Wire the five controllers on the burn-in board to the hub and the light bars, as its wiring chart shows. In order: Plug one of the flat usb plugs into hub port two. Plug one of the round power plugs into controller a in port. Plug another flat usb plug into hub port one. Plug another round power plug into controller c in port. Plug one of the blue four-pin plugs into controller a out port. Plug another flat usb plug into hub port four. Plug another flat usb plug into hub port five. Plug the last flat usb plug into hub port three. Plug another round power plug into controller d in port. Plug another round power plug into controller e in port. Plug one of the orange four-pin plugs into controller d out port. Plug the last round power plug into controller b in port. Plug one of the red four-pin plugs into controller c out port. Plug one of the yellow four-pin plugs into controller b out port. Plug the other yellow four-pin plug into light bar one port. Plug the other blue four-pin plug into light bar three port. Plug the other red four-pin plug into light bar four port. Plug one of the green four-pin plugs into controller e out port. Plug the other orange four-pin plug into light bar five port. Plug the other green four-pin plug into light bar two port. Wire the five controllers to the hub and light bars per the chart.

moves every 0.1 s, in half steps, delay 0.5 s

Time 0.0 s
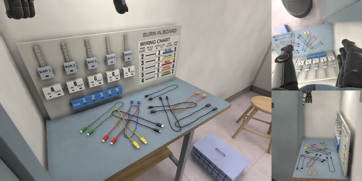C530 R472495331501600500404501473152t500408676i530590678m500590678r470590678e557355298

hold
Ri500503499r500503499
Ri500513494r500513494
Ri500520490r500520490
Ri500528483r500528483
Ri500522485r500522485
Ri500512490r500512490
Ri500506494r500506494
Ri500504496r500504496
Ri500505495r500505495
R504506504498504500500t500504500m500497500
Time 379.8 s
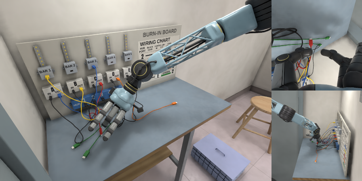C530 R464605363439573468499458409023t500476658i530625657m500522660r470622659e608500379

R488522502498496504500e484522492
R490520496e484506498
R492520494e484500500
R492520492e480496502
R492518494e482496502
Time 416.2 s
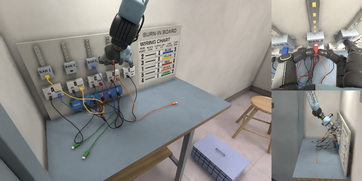C530 R470559427470566569592503538007t500482659i530594676m500512661r470594676e549415360

R506500508502506502500m500491495
R506500508502508502500
R506500508502508502500t500507497m500492495
hold
Rt500507497
hold
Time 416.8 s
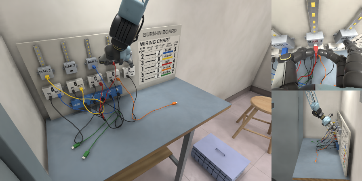C530 R471559427470566569593503537007t500481658i530594676m500512660r470594676e548415360

hold
hold
hold
hold
Rt500509496i500503499m500489493r500503499
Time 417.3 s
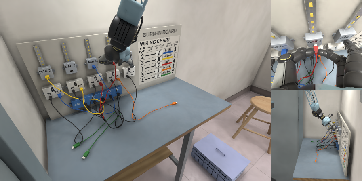C530 R471559427472565571594503534008t500481658i530594676m500512661r470594676e548416360

Rt500515492i500507497m500479486r500507497
Rt500522486i500505497m500469476r500505497
R502500508t500523485i500501499m500467474r500501499
Rt500524484i500497501r500497501
hold
R504500508i500497502r500497502
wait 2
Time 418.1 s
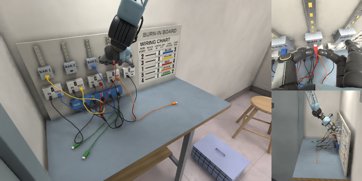C530 R471559428472565571594504534008t500481658i530598675m500512661r470598675e548416360

R502500510
R502500512
R500500514
R500500516
R500500518
hold
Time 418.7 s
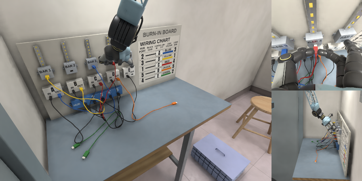C530 R471559428472565571594504534007t500481659i530596676m500512660r470596676e548416360

R502500514
hold
hold
R502500508
R500500502
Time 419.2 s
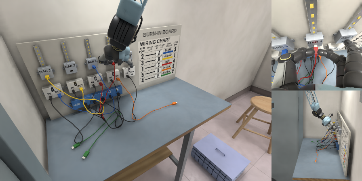C530 R470559428472565571594504534007t500482659i530595676m500512660r470595676e547416360

R502502498
R506502492
R512500480
R518498468t500521485i500497501m500471479r500497501
R528500454t500518487i500494502m500476483r500494502
R536500442t500515490i500493503m500480488r500493503
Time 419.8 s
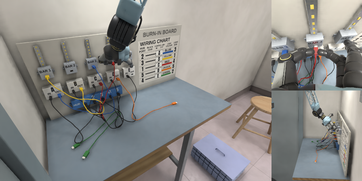C530 R470559428472565571594504534007t500482659i530595676m500512660r470595676e547416360

R538502436500504498500t500514491i500496501m500482489r500496501
R538508434500508498500t500516489i500501500m500479486r500501500
R534520434500522498500t500518488i500504498m500476484r500503499
R532532438500538498500t500520486m500473481r500504498
R528544440500550496500t500522484i500503499m500470478r500503499
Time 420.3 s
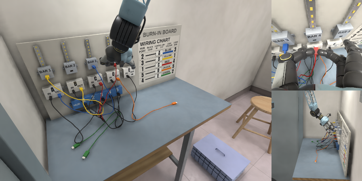C530 R473559423472565571594503534007t500482660i530594677m500512660r470594677e549414359

R526550442500558494500t500524482m500468475
R526552444500562492500
R526552444500562492500
R526554444498562492500
R528554444498564494500
